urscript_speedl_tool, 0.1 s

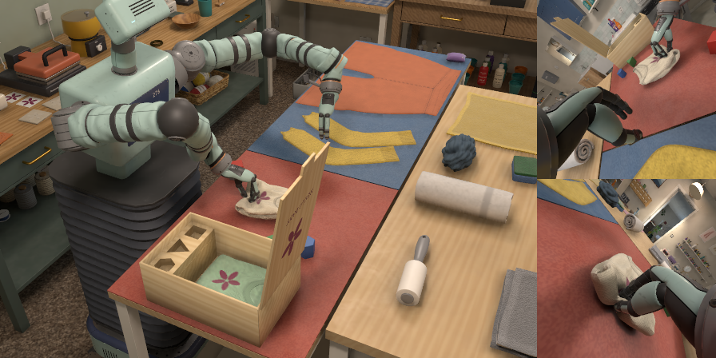R -79 985 1291, 15 99 -5, 94 -16 -30, 2, tips 13 29 105, 18 44 106, 4 44 106. L 140 882 1462, -1 100 -9, 14 9 99, 31, tips 13 -18 104, 18 -61 105, 3 -61 105. Base. Camera 1004, -2 58 81, 100 3 0

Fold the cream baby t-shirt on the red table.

speedl(in_tool([0.004, 0.018, -0.057, 0.04, 0.00, 0.02]), a=5) # right
rq_move(255) # right
set_thumb([0.000, 0.000, 0.000]) # right
set_index([0.000, 0.000, 0.000]) # right
set_middle([0.000, 0.000, 0.000]) # right
speedl(in_tool([0.000, 0.000, 0.000, 0.00, 0.00, 0.00]), a=5) # left
rq_move(158) # left
set_thumb([0.000, 0.000, 0.000]) # left
set_index([0.000, 0.000, 0.000]) # left
set_middle([0.000, 0.000, 0.000]) # left
set_base([0.000, 0.000, 0.00])
